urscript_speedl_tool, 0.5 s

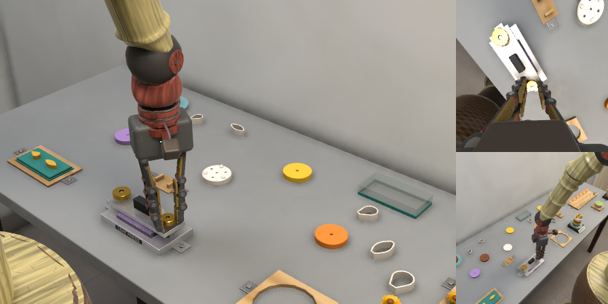R -119 677 942, 0 100 -1, 95 0 32, 25. Base. Camera 737, -1 51 86, 100 3 0

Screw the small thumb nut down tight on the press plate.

speedl(in_tool([0.000, -0.001, 0.000, 0.00, 0.01, 1.96]), a=5)
rq_move(255)
set_base([0.000, 0.000, 0.000])
